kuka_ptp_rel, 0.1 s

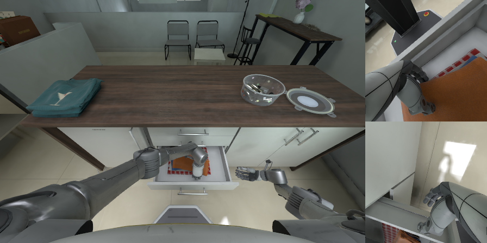R joints 14 36 -52 17 -34 60 -143, 453 -410 469, 38 91 -17, -7 -16 -99, 52, tips 13 17 134, 25 85 135, 6 85 135, -11 85 131. L joints 44 -4 -76 36 -124 63 51, 461 -87 477, 50 -1 -87, 87 -3 50, 61, tips 12 -12 134, 25 -90 135, 7 -89 135, -12 -90 131. Torso joints 683. Base. Head 0 49. Camera 132 -3 1378, 66 0 -75, 0 -100 0

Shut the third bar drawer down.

R: GRIP(52.1)
L: PTP_REL {A1 -0.19, A2 0.97, A3 -0.17, A4 1.32, A5 0.00, A6 0.13, A7 0.75}
